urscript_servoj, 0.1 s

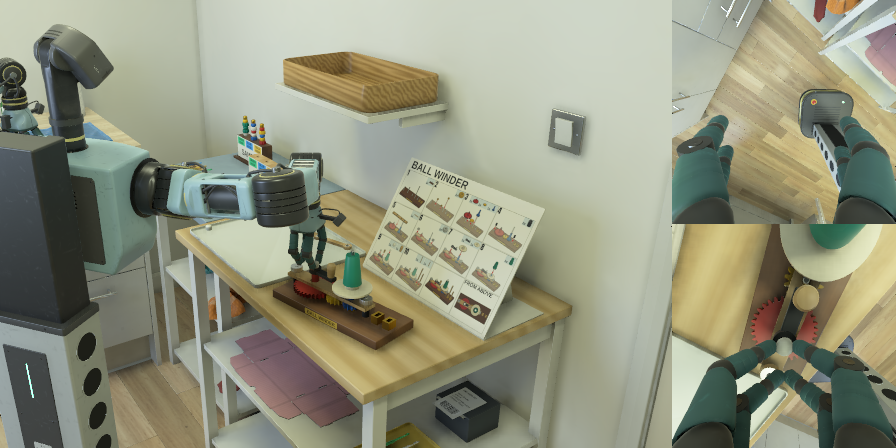R joints 64 117 -68 134 -83 80 23, 279 -421 902, 0 0 -100, -100 6 0, 14, tips 19 -15 131, 19 16 131, -19 7 130, -19 -7 130. L joints 79 97 -48 128 -69 113 -54, 302 370 1046, 0 0 -100, 0 -100 0, 112, tips 19 66 131, 19 -66 131, -19 -66 131, -19 66 131. Torso joints 628. Base. Camera -1065 -976 1620, 86 31 -40, 34 -94 0
servoj([1.1103, 2.0419, -1.1899, 2.3473, -1.4531, 1.4000, 0.3944]) # right
rq_move(222) # right
set_thumb([0.019, -0.015, 0.131]) # right
set_index([0.019, 0.016, 0.131]) # right
set_middle([-0.019, 0.007, 0.130]) # right
set_ring([-0.019, -0.007, 0.130]) # right
servoj([1.3780, 1.6850, -0.8335, 2.2304, -1.1969, 1.9789, -0.9390]) # left
rq_move(0) # left
set_thumb([0.019, 0.066, 0.131]) # left
set_index([0.019, -0.066, 0.131]) # left
set_middle([-0.019, -0.066, 0.131]) # left
set_ring([-0.019, 0.066, 0.131]) # left
set_torso([0.628])
set_base([0.000, 0.000, 0.0000])

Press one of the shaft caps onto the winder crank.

servoj([1.1086, 2.0414, -1.1932, 2.3480, -1.4566, 1.3956, 0.3953]) # right
rq_move(254) # right
set_thumb([0.019, -0.012, 0.130]) # right
set_index([0.019, 0.011, 0.130]) # right
set_middle([-0.019, 0.004, 0.129]) # right
set_ring([-0.019, -0.005, 0.129]) # right
set_base([0.000, 0.000, -0.0001])
